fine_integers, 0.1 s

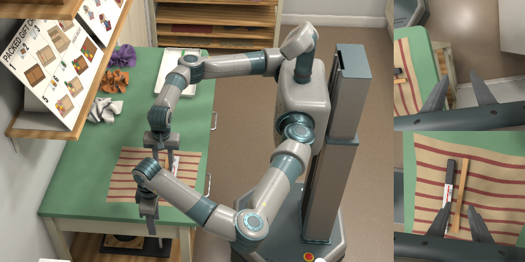R 550 228 854, 0 0 -100, 100 0 0, 40. L 538 521 892, 0 0 -100, 1 100 0, 50. Base. Camera 284 1427 2195, 8 -72 -69, -100 -10 -2
55048,22761,85393,22201,22174,-9,4019,53844,52054,89221,-110,-31404,-44,5007,0,0,0

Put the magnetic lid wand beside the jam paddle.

55185,18583,87286,22212,22187,-17,4018,53848,52018,89245,-110,-31406,-60,5007,-1,-2,2
